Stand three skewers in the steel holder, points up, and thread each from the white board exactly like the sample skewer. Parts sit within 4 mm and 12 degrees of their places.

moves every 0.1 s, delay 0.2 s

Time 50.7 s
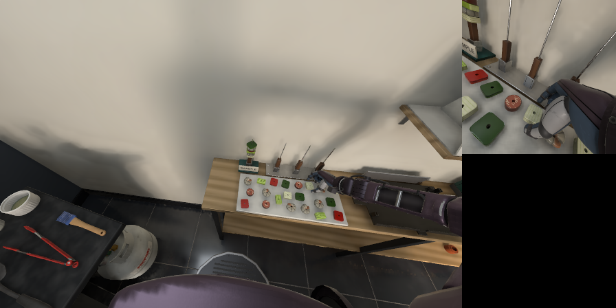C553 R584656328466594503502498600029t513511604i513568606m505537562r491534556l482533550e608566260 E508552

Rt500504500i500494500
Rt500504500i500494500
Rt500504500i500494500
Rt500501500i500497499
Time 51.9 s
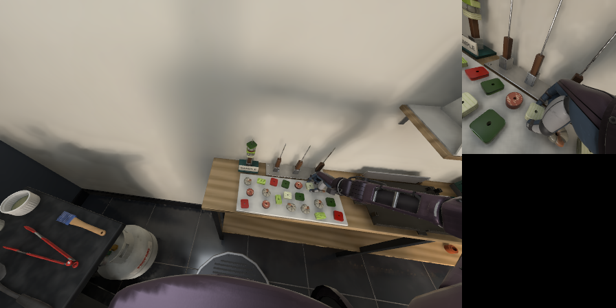C553 R584656328466594502501498600016t512518604i513557605m505537558r492534553l483533547e608567260 E508552

R479455505500514500500m500500498r500500498l500500498e508486482
R474454506500517500500t501509498m500500498r500500498l500501498e507492482
R472456506500518500500e503494492
R472455508500519500500e500493501
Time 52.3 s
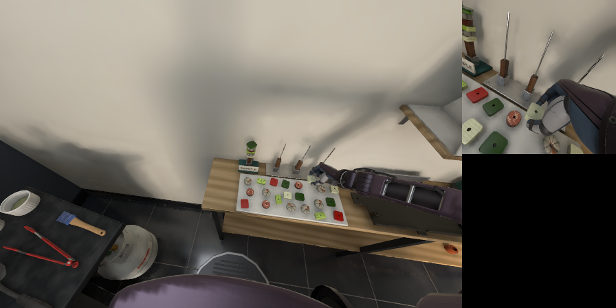C553 R579641329466594507512497599016t512518604i513557605m505537555r492534550l482533545e611558256 E508552

R471457510500519500500m500501499r500501499l500501499e497493510
R472459511500519500500e494491518
R473462516500518500500e489490528
R474465524500517499500e484488536
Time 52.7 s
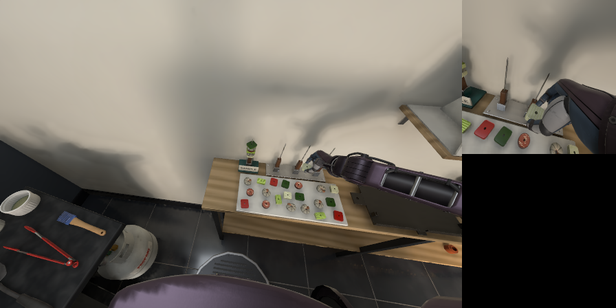C553 R569624333469594515537498593016t513519604i512558605m505537554r492534549l482534543e611556255 E508552

R478474526500514499500r500501499e481487537
R483482525500510500500e483491530
R490491517500505500500e490496517
Re495500507
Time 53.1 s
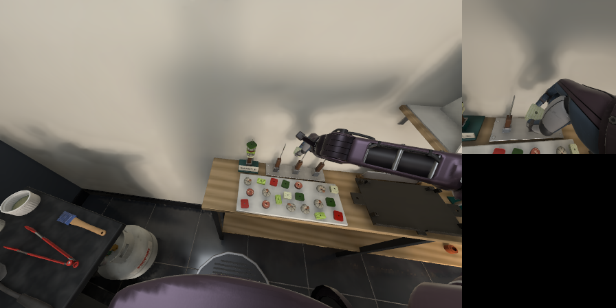C553 R559611341473594522558498581017t513519604i512558605m505538553r492535548l482535543e605552268 E508552

hold
hold
hold
hold
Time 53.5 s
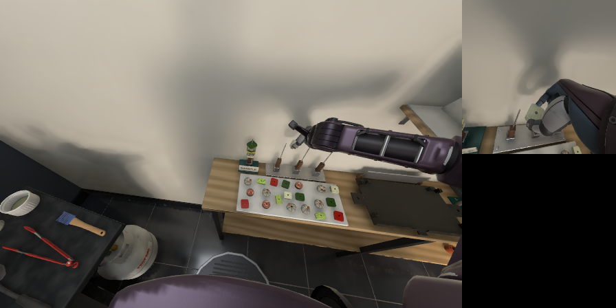C553 R557607345474594523562498579017t513519604i512558605m505538553r492535547l482535543e602549273 E508552

hold
hold
R493500505
R488501510
R484502514
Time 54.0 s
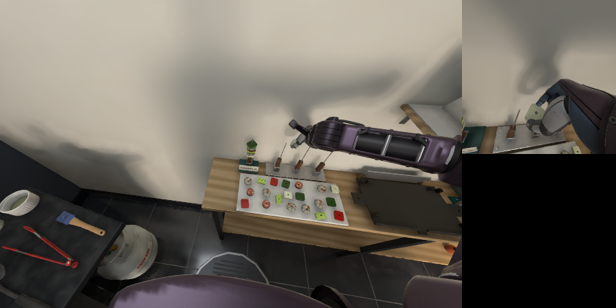C553 R557607345474594523561498579017t513519604i512558605m505538553r492535547l482535543e602549273 E508552

R485503512
R490504507
R496505502
R499507500
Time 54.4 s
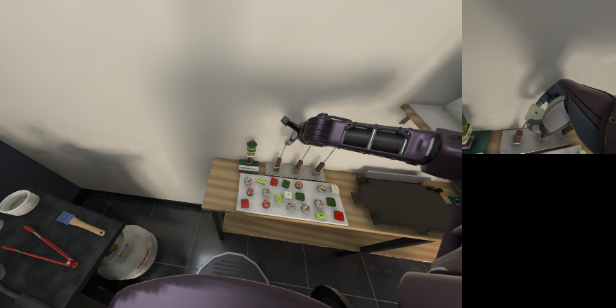C553 R552608350474594523561498579017t513519604i512558605m505538553r492535547l482535543e598550278 E508552

R499511499
R499519499
R499527499e497513503
R499534499e496514504
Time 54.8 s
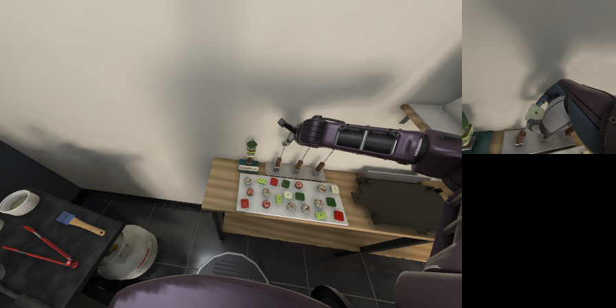C553 R551611351474594523561498579017t513519604i512558605m505538553r492535547l482535543e597552280 E508552

R498537499
R499537500
R499534500
R499526499
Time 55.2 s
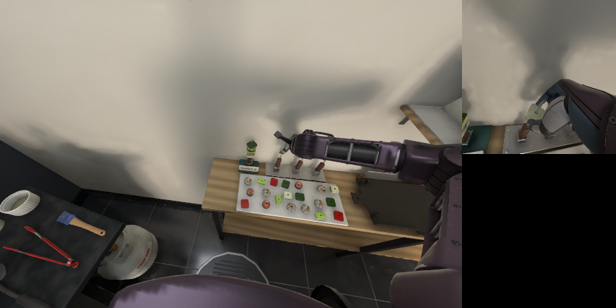C553 R551625351474594523561498579017t513519604i512558605m505538553r492535547l482535543e595559281 E508552

R499517498
R499507499
R499502499
hold
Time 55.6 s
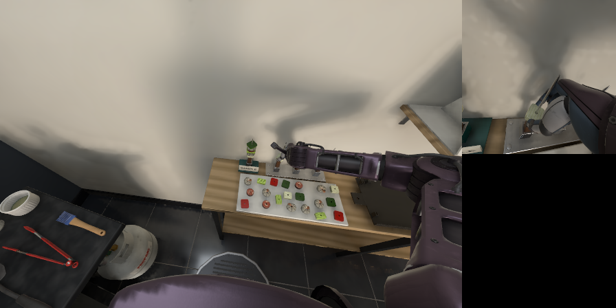C553 R551636351474594523561498579017t513519604i512557605m505538553r492535547l482535543e594566282 E508552

hold
R499500500
hold
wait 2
R499500500
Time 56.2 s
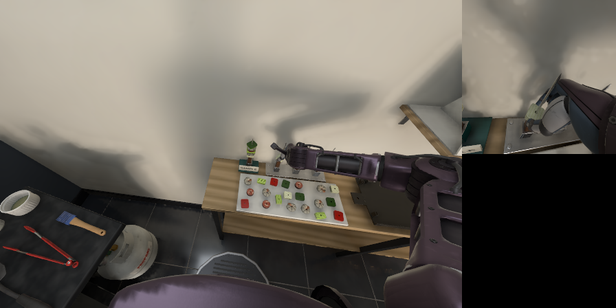C553 R551636351474594523561497579017t513519604i512557605m505538553r492535547l482535543e594566282 E508552

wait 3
Rt499508499r500501500
R499501499t500504499i501496499
R499502499t501500500i500501500r500499500
Rt500498500i500503500r500499500
R500501498500499500500t500496500i500504500
R506495490t499494500i500507500m500499503r500500502l500500501
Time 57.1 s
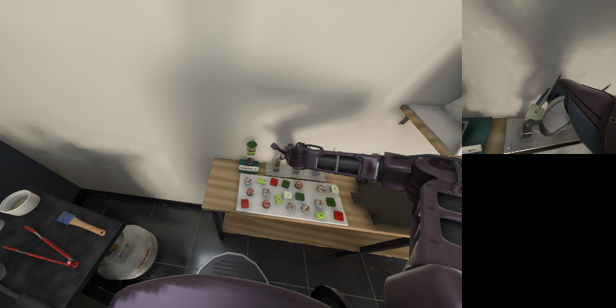C553 R551636351474594523561498579018t513518604i513558605m505538553r492536547l482535543e594566282 E508552

R513491479t499496500i500504500m500499505r500500503l500499503
R517494465500499500500t500495500i500507500m500499506r500499503
R516502454500497500500m500500505r500499505l500499504
R512511448500495500500m500500504e523502463
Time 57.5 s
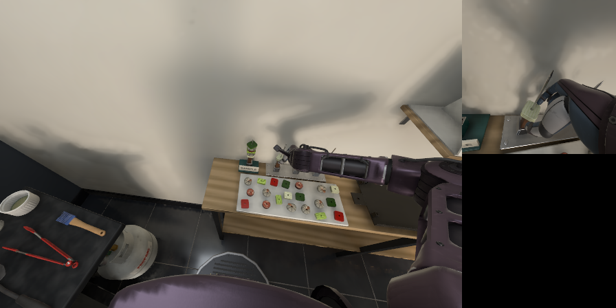C553 R554635347474594523561498579026t513513604i513565605m505537556r492535549l482534544e597565278 E508552

R508518447500494500500m500500503r500500504l500500503e519505464
R506520447500494500500l501499503e516507464
R506521447500494500500e514508463
R506520449500494500500
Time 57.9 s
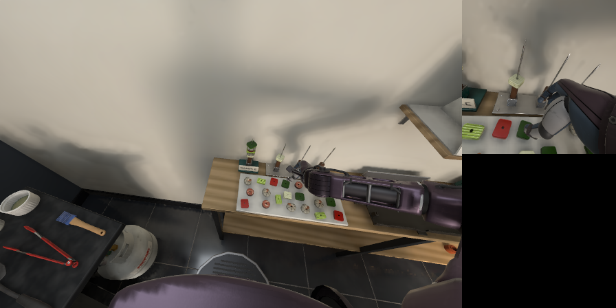C553 R559638328473594521556497583031t513510604i513569605m505537561r492534554l482533548e606566264 E508552

R506519453499495500500
R504514464499496500500
R502509478
R500505490500499500500
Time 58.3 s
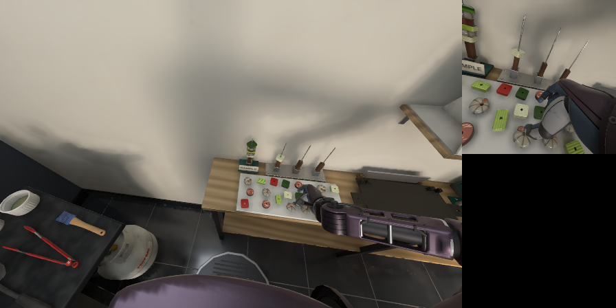C553 R562646308471594519549497587031t513510604i513569605m505536562r492534555l482532550e611569250 E508552

hold
hold
hold
hold
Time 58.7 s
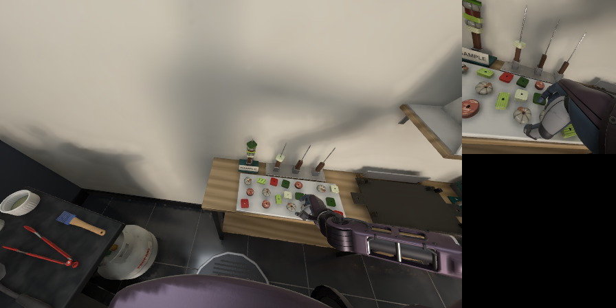C553 R563649302471594518547498588031t513510604i513569605m505536562r492534555l482532550e612569246 E508552

hold
hold
hold
R499500501
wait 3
R494504503
R489509506
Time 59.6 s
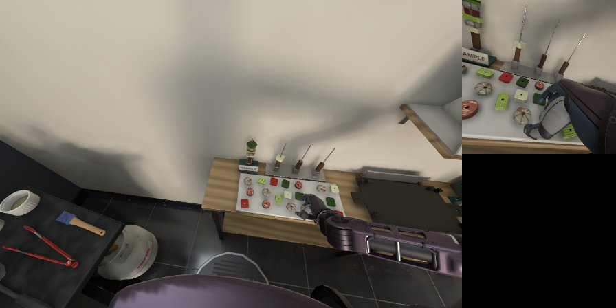C553 R563649302471594518548498588031t513510604i513569605m505536562r492534555l482532550e612569246 E508552

R488513507
R491514505
R495514502e494508510
R497512500t500506500i500495500
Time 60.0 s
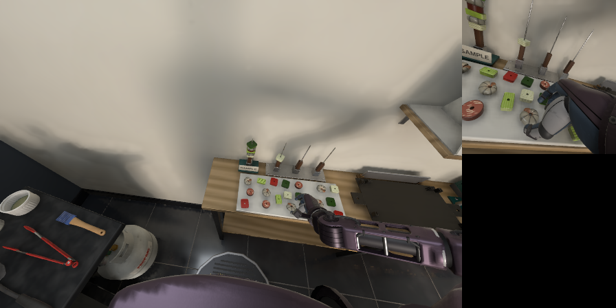C553 R559653304471594518548498588031t513510604i513569605m505537562r492534555l482532550e610572250 E508552

R499507500
Ri500495500
Rt499504500i500495500
Rt499504500
